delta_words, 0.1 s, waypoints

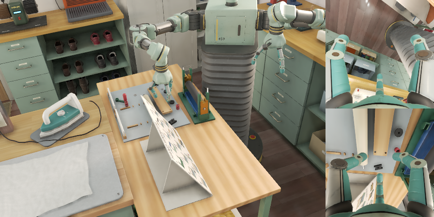R -68 852 1269, -1 100 4, 100 1 -9, 67, tips 0 -42 147, 36 21 147, -36 21 147. L 450 721 1282, 0 100 0, -97 0 23, 142, tips 0 82 147, 71 -41 147, -71 -41 147. Base. Camera 1875, -5 59 80, 100 9 0

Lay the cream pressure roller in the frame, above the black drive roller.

R left 45 down 29 away 19 tipnear 1 ccw 15 tipright 1 open 1t500500500i501501500m500500500 L right 1 tipaway 0 B500500500
